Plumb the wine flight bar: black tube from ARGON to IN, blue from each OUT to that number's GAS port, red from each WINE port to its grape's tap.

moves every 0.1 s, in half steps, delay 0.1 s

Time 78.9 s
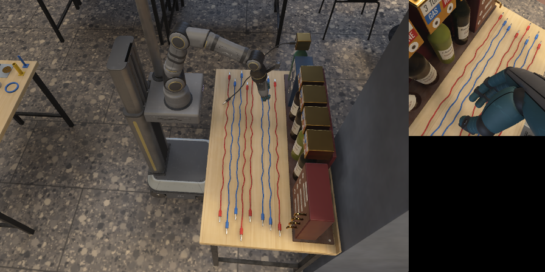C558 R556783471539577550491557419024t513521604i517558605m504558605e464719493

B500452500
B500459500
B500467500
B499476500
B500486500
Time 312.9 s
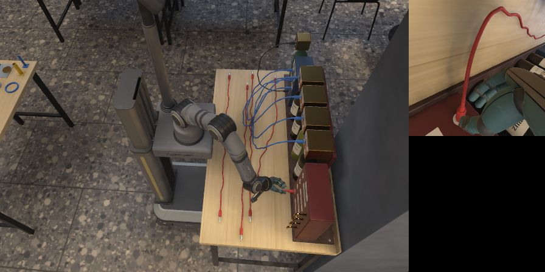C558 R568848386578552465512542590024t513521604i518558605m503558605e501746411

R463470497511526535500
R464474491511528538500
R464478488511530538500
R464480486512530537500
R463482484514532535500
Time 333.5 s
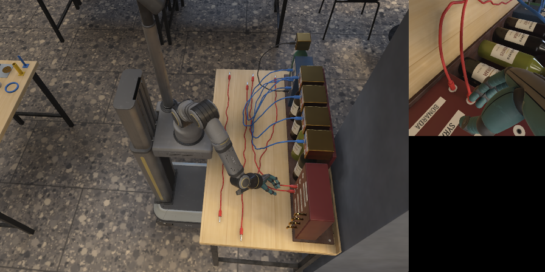C558 R554829375563562453547519587024t513521604i518557605m503558605e485733414

R449498454529542507500
R449500454526542507500
R449502454526542507500
R449504454526542507500
R447506453528542508500
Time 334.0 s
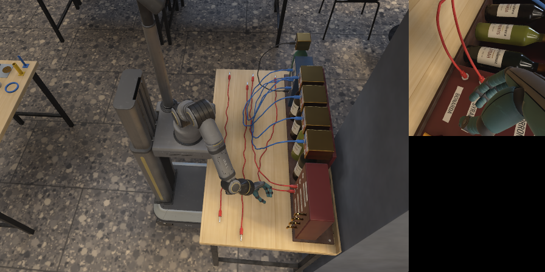C558 R544829367547573450567507574024t513521604i518557605m503558605e482732414

R450508453528542508500
R450510453528542508500
R450514453528542508500
R450516453526542507500
R450518453526542507500
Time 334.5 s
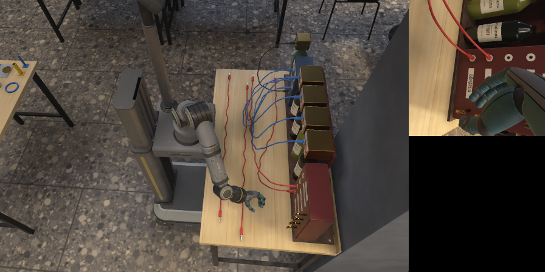C558 R532832356527585455587498549024t513521604i518557605m503558605e481733412

R451520455526542507500
R454524455528542508500
R454528455528542508500
R457532455528542508500
R460538458526542507500
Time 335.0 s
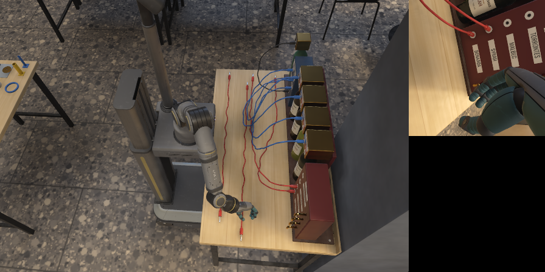C558 R523837348513593466597496524024t513521604i518557605m503558605e482737407

R464546460526542507500
R469552466525538505500e504540468
R476556471524536506500e504542468
R482552479518528506500
R490542485514522504500
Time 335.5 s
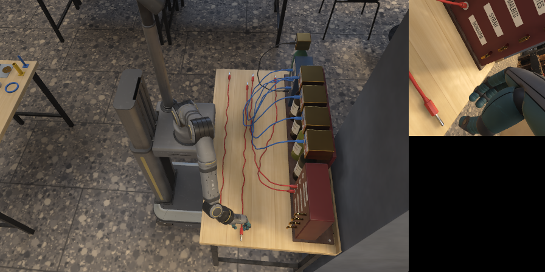C558 R516848341501598483600498494024t513521604i518557605m503558605e483745401

R495528491
hold
R500506500
R501502502500502500500
R501500502
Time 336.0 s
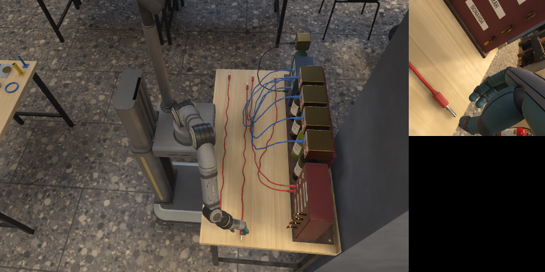C558 R515851340499599486599500489024t513521604i518557605m503558605e483747400

hold
R501500502
R503506503
R508514506
R513526512
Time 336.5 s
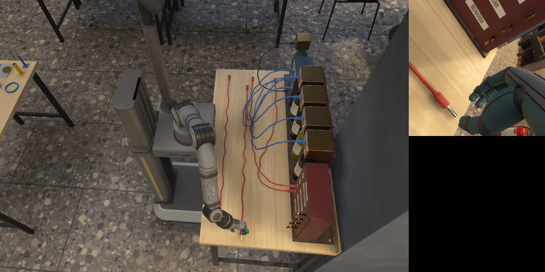C558 R516853341499599486599499488024t513521604i518557605m503558605e484748399

R520538517
R522552523
R524558522
R518560519500498503500
R516554513
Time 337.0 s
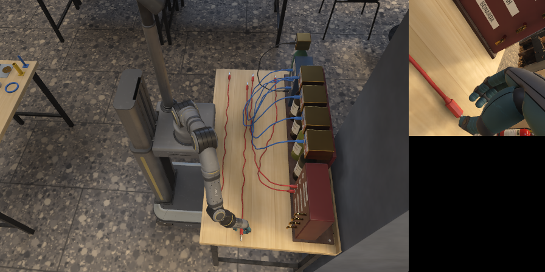C558 R519863344498599486599500489024t513521604i518557605m503558605e485753397

R509544508
R507534505500500500500
R501522502
R503514500
hold
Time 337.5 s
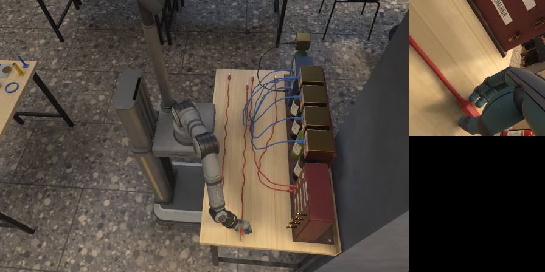C558 R520868345498599486599500489024t513521604i518557605m503558605e486757395

hold
Ri500501501
Rt500503500i500499501m500497500
Rt500505500i500497501m500496500
Ri500496500m500496500
Rt500504500i500495500m500496500
Rt500504500i500494500m500496500
